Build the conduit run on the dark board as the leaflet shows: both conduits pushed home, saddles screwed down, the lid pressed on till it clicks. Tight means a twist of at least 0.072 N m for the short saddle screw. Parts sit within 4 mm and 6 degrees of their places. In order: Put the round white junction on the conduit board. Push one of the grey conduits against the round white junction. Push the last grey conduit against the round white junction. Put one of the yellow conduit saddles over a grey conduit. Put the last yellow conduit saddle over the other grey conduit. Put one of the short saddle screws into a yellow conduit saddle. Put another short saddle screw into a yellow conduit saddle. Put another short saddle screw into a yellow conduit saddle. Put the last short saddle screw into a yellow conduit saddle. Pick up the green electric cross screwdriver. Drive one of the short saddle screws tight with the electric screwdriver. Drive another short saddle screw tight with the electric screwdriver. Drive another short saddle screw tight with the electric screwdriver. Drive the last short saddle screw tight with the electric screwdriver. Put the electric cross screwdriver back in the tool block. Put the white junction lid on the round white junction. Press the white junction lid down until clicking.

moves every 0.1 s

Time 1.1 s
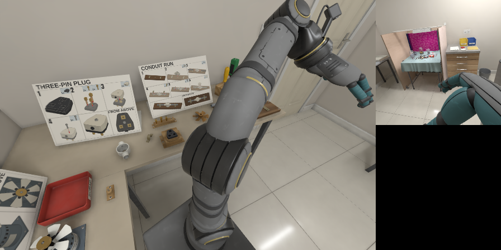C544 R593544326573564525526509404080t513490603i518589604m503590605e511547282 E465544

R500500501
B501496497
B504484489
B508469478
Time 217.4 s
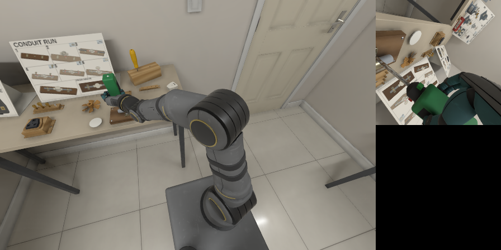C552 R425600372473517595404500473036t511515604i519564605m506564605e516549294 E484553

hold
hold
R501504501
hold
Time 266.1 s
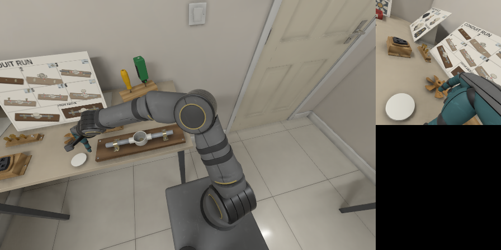C554 R395627318474595481422491562051t513496605i513582605m505537562e505562305 E484553

R480525472481509501500
R486521480487507501500
hold
R498504496497502501500
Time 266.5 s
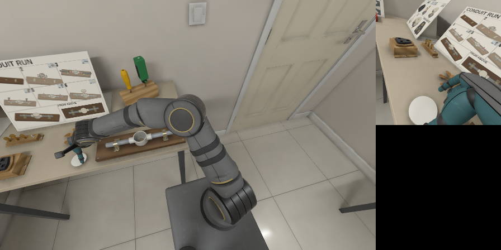C554 R390633311472591470427500569051t513496605i513582605m505537562e499567306 E484553

hold
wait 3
R501499501
R501499502
hold
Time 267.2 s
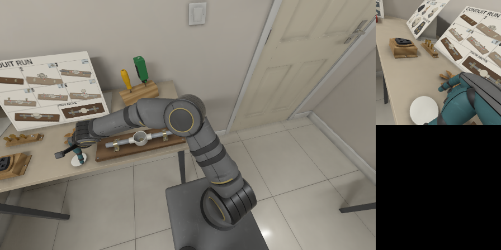C554 R390633311471591469427500569051t513496605i513582605m505537562e499567306 E484553

hold
hold
hold
E512499
E537497
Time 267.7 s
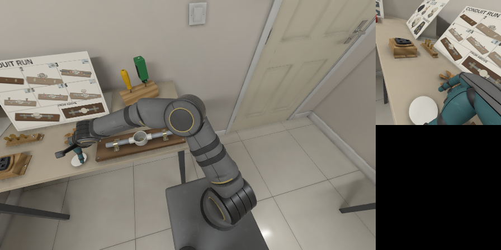C554 R390633311471591469427500569051t513496605i513582605m505537562e499567306 E484553

E570494
E604491
E630489
E645488
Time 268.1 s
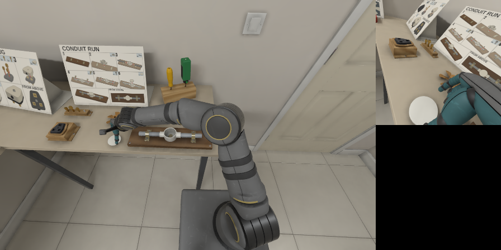C552 R422633337463591479451500587051t513496605i513582605m505537562e524567300 E501551

E646488
E635489
E610490
E576493
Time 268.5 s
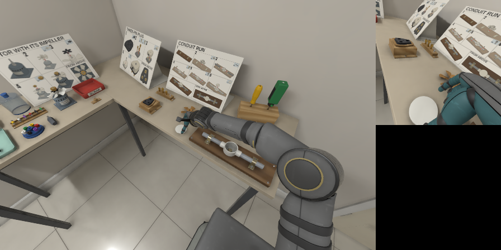C549 R495633367458591503507500600051t513496605i513582605m505537562e560567280 E535549

R501499499
hold
hold
hold
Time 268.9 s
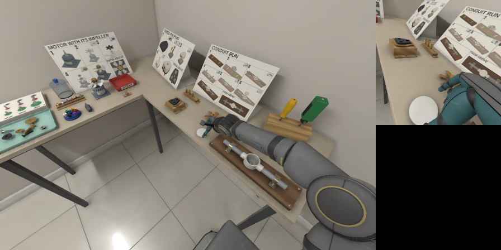C547 R518632366459591511527500596051t513496605i513582605m505537562e564566267 E547548

hold
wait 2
R500506502
R499513505
R497518506
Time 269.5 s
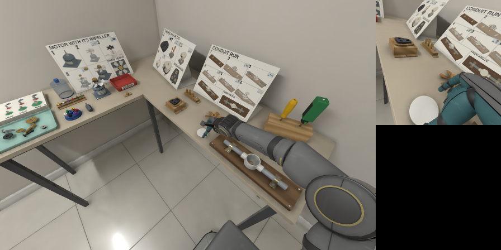C547 R518634367459591511527500596051t513496605i513582605m505537562e564567268 E547548

R496518505
R495516503
R495514501
R497510500
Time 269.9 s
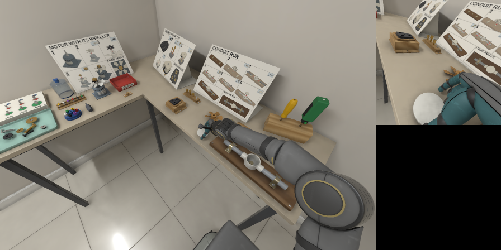C547 R516640368459591511527500596051t513496605i513582605m505537562e562569271 E547548

R498505500
R500501500
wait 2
Rt500503500i500497500
Rt500508500i500492500
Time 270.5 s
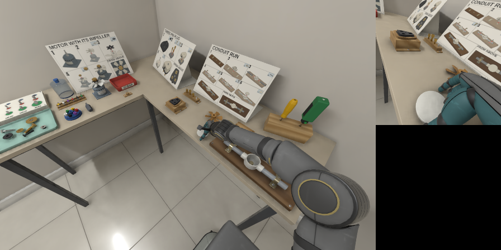C547 R516641368459591511527500596050t513497605i513582605m505537562e561570271 E547548

Ri500494500
Ri500496500m500500499
Rt500500499m500499500
Rt500504500i500495500m500500501
Rm500500501
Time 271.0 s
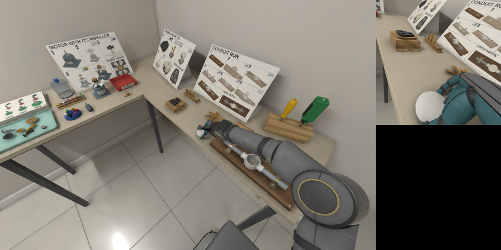C547 R516641368459591511527500596039t513504604i513574605m505536562e561570271 E547548

Rt500502500i500499500
Rt500506500i500495500m500500499
Rt500510500i500491500m500500497
Rt501511500i501489500
R501494500t501512500i501488500m500500497
R501487500m500500497
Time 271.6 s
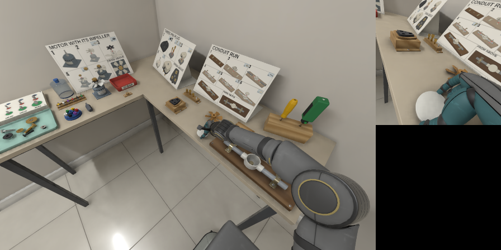C547 R516641368459591511527500596036t513506605i513572606m505537560e561570271 E547548

R501475500
R501468499t500510499i500491499m500500497
R501473499t500509499i500493499
R500484499500499500500t500506499i500495499m500500497
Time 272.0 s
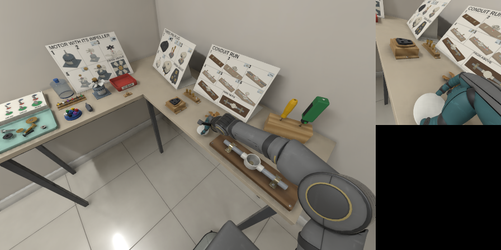C547 R516633368459591511527500596030t513510605i513568606m505537556e562567269 E547548

Rt500505500i500497500m500501498
Rt501503500i500498500m500501500
Rm500500502
Rt501502500i500498500m500499503
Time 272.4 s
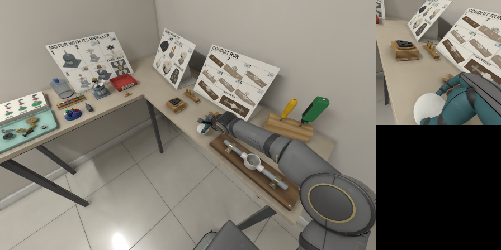C547 R516631368459591511527500596031t513510605i513569605m505537555e562567269 E547548

R501503499t500501500i500499500m500499503
R501510500m500500503
R501517500
R501520500i500499500m500500502
